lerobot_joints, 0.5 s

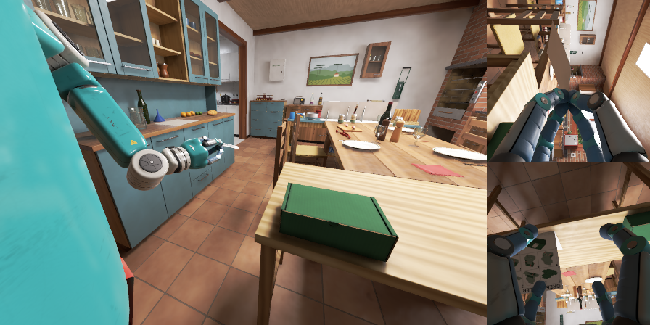R joints 67 93 -52 131 91 -66 -2, 418 -305 1110, 42 20 -88, 40 83 39, 94, tips 0 -53 123, 54 0 124, 0 54 123, -53 0 123. L joints 27 91 -87 128 -55 -83 3, 390 489 979, 97 25 1, -18 69 70, 0, tips 0 6 123, 7 0 124, 0 -7 122, -6 0 124. Torso joints 493. Base. Head 50 23. Camera 138 71 1123, 60 70 -38, 76 -65 0
{"right_j1.pos": 66.8, "right_j2.pos": 93.3, "right_j3.pos": -52.1, "right_j4.pos": 131.1, "right_j5.pos": 90.7, "right_j6.pos": -66.4, "right_j7.pos": -2.5, "right_grip.pos": 74, "right_thumb_x.pos": 0.0, "right_thumb_y.pos": -53.4, "right_thumb_z.pos": 123.3, "right_index_x.pos": 53.7, "right_index_y.pos": 0.0, "right_index_z.pos": 123.7, "right_middle_x.pos": 0.0, "right_middle_y.pos": 53.8, "right_middle_z.pos": 123.2, "right_ring_x.pos": -53.2, "right_ring_y.pos": 0.0, "right_ring_z.pos": 123.2, "left_j1.pos": 27.1, "left_j2.pos": 91.2, "left_j3.pos": -87.1, "left_j4.pos": 127.8, "left_j5.pos": -55.3, "left_j6.pos": -82.9, "left_j7.pos": 3.1, "left_grip.pos": 0, "left_thumb_x.pos": 0.0, "left_thumb_y.pos": 6.1, "left_thumb_z.pos": 123.4, "left_index_x.pos": 6.5, "left_index_y.pos": 0.0, "left_index_z.pos": 123.9, "left_middle_x.pos": 0.0, "left_middle_y.pos": -7.2, "left_middle_z.pos": 122.5, "left_ring_x.pos": -6.1, "left_ring_y.pos": 0.0, "left_ring_z.pos": 123.7, "t1.pos": 492.6, "forward.pos": 0.0, "left.pos": 0.0, "turn_left.pos": 0.0, "pan.pos": 49.7, "tilt.pos": 22.5}

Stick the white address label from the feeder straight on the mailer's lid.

{"right_j1.pos": 66.8, "right_j2.pos": 93.6, "right_j3.pos": -52.0, "right_j4.pos": 131.2, "right_j5.pos": 90.9, "right_j6.pos": -66.3, "right_j7.pos": -2.5, "right_grip.pos": 74, "right_thumb_x.pos": 0.0, "right_thumb_y.pos": -53.4, "right_thumb_z.pos": 123.3, "right_index_x.pos": 53.9, "right_index_y.pos": 0.0, "right_index_z.pos": 123.7, "right_middle_x.pos": 0.0, "right_middle_y.pos": 53.8, "right_middle_z.pos": 123.5, "right_ring_x.pos": -53.5, "right_ring_y.pos": 0.0, "right_ring_z.pos": 123.2, "left_j1.pos": 27.1, "left_j2.pos": 91.1, "left_j3.pos": -87.0, "left_j4.pos": 127.9, "left_j5.pos": -55.1, "left_j6.pos": -83.0, "left_j7.pos": 2.9, "left_grip.pos": 0, "left_thumb_x.pos": 0.0, "left_thumb_y.pos": -7.8, "left_thumb_z.pos": 115.1, "left_index_x.pos": -9.5, "left_index_y.pos": 1.0, "left_index_z.pos": 113.9, "left_middle_x.pos": 0.0, "left_middle_y.pos": 5.0, "left_middle_z.pos": 115.4, "left_ring_x.pos": 11.8, "left_ring_y.pos": 0.0, "left_ring_z.pos": 111.9, "t1.pos": 492.7, "forward.pos": -0.2, "left.pos": -0.1, "turn_left.pos": 0.1, "pan.pos": 49.5, "tilt.pos": 22.5}
